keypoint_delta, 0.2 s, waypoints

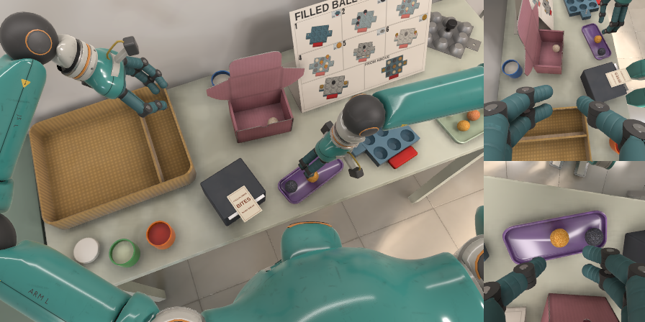R 149 786 330, -18 98 2, -85 -14 -51, 39, tips 0 -29 146, 12 28 146, -12 27 147. L -184 575 390, 55 82 14, 24 1 -97, 25, tips 0 22 145, 12 -20 146, -12 -20 146. Base. Camera 885, -4 92 40, 100 4 0

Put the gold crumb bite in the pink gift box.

R500500500497499497504500502t500500500i500500500m500500500 L500500500501499495499499504t500500500i500500500m500500500 B500500500
